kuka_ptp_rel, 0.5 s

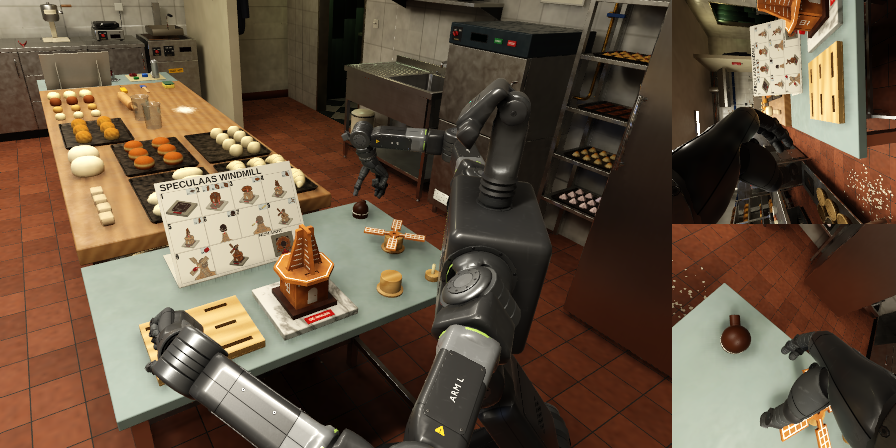R joints 106 86 -107 87 -103 105 -49, 331 -605 136, 16 23 -96, -66 -70 -28, 86, tips 15 -4 125, 24 98 125, 7 97 126, -10 40 66, -22 39 59. L joints 52 78 -42 99 117 -49 -94, 516 359 236, 73 -3 -68, -5 99 -9, 23, tips 15 -28 124, 24 -65 125, 6 -66 126, -10 -40 66, -21 -39 59. Torso joints 333. Base. Camera 116 848 812, 19 -86 -48, -97 -24 4

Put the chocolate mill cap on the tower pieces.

R: PTP_REL {A1 -7.27, A2 -11.35, A3 -3.34, A4 -19.39, A5 -5.95, A6 -4.60, A7 -4.02}
R: GRIP(85.8)
